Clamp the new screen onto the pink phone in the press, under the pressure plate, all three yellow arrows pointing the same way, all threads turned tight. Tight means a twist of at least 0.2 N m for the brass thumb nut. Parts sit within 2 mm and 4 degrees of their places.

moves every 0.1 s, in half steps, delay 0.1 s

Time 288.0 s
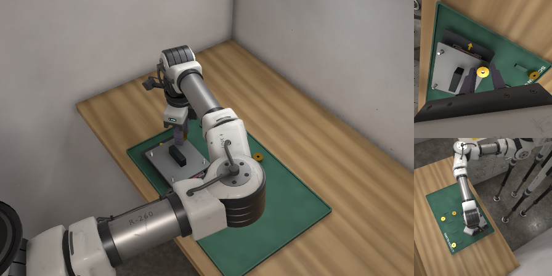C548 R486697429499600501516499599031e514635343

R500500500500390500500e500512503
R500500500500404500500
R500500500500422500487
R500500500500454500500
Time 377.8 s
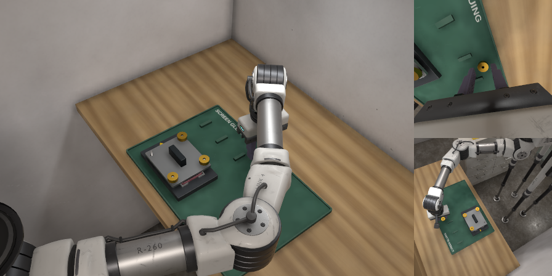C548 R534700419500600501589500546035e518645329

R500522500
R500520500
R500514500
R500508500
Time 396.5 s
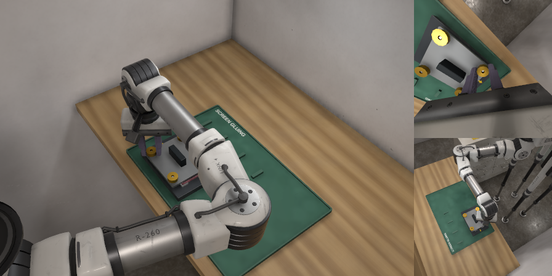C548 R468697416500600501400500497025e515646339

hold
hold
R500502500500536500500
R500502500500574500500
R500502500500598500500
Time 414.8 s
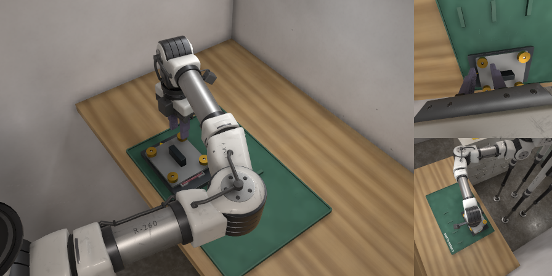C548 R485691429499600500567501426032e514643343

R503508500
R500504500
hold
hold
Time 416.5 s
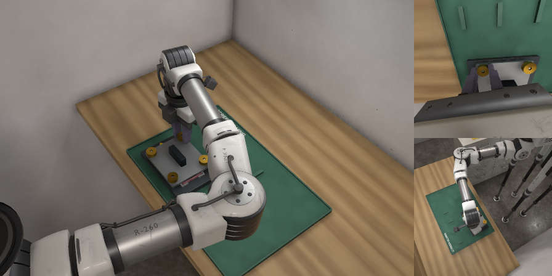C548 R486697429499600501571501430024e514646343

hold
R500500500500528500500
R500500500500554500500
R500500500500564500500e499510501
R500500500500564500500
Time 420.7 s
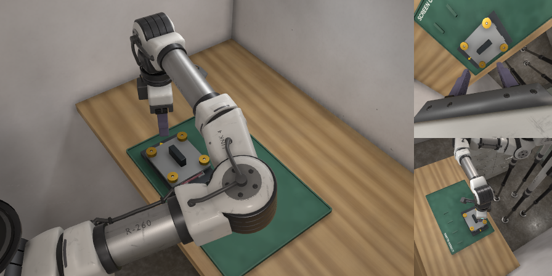C548 R477670414500600501515501401060e515624333

done
